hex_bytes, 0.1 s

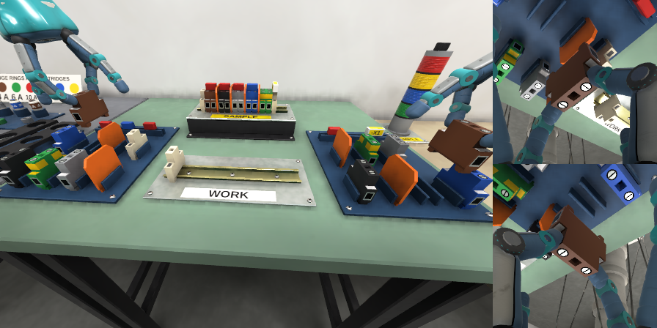R 271 90 199, -24 97 2, -7 1 -100, 33, tips 0 -22 122, 76 0 122, 0 24 123, -76 0 122. L -278 81 315, 15 99 -1, 7 0 100, 33, tips 0 22 121, 76 0 122, 0 -24 122, -76 0 121. Base. Head 7 36. Camera 206, 0 59 81, 100 0 0

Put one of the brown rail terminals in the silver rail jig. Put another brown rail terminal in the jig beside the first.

800800800800800800DA18008008008008008008008008008008008006E37BE8258108007FDDBE800800800800800800800800800800800800800800800800800
